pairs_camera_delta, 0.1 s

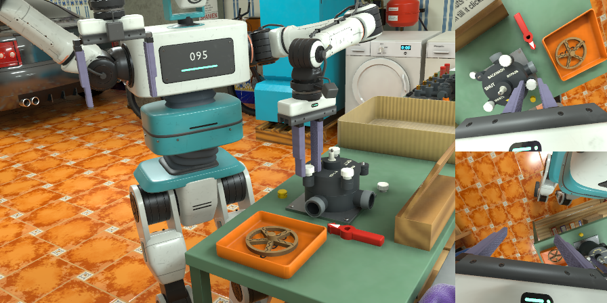R -230 -121 1042, 7 94 34, 91 -20 35, 128. L 183 38 1084, 7 94 34, -84 24 -48, 35. Camera 528, -7 -94 -34

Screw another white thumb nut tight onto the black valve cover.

R: position x=+0 y=+0 z=+0 rotation rx=+0.0 ry=+0.1 rz=+0.0 | L: position x=+0 y=+0 z=+0 rotation rx=-2.0 ry=-25.3 rz=-9.1
